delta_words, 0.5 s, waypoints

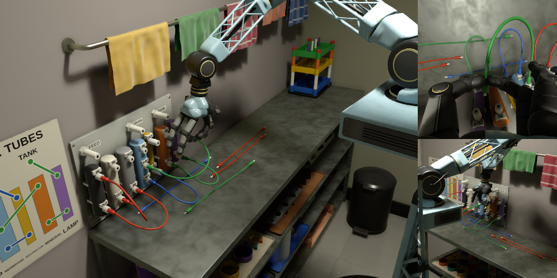R -75 644 1221, -12 99 -5, -73 -12 -68, 0, tips 0 -15 157, 30 94 176, 0 7 160, -30 94 176. Base. Camera 867, -2 46 89, 100 4 0

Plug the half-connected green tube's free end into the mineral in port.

R left 47 down 12 away 14 ccw 13t500506497i500500500m500489493r500500501 B500500500
